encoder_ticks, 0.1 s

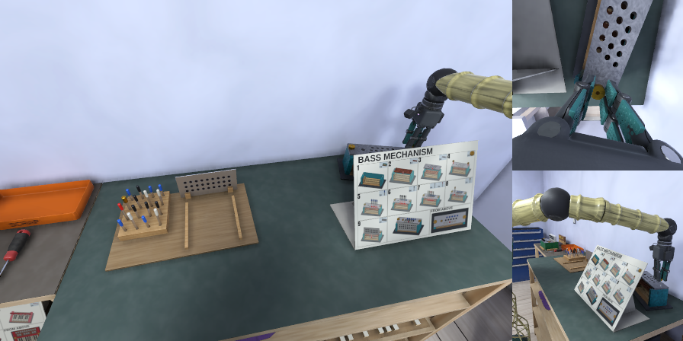R joints 111 53 49 57 -66 -78 -80, 858 -679 162, -1 1 -100, 97 -23 -1, 20. Torso joints 686. Base. Head -5 41. Camera 135 -10 693, 75 -7 -65, -9 -100 0
3313,2654,2608,2701,1300,1159,1140,20,686,0,0,2048,1989,2512

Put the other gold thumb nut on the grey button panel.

3312,2653,2601,2703,1301,1168,1142,11,686,0,0,2048,1988,2512
